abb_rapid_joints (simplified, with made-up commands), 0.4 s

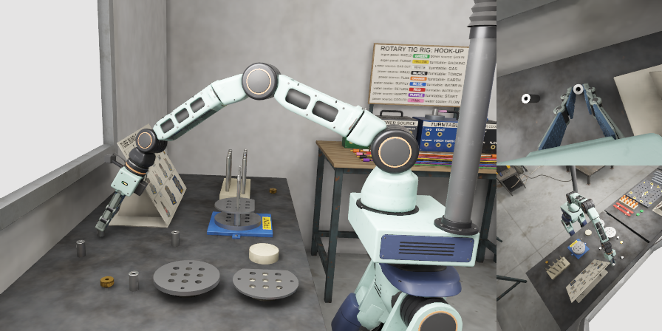R joints 14 61 2 64 13 26 -24, 791 -141 898, 50 1 -86, 1 -100 -1, 21. Torso joints 398. Base. Camera 372 1029 1360, 1 -97 -23, -100 -2 4
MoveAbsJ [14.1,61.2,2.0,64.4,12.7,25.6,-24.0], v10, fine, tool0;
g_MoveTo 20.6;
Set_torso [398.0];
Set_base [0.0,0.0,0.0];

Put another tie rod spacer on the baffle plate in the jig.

MoveAbsJ [21.1,49.6,7.4,79.7,12.7,23.0,-31.5], v200, fine, tool0;
g_MoveTo 0.0;
Set_base [0.0,-0.1,0.0];
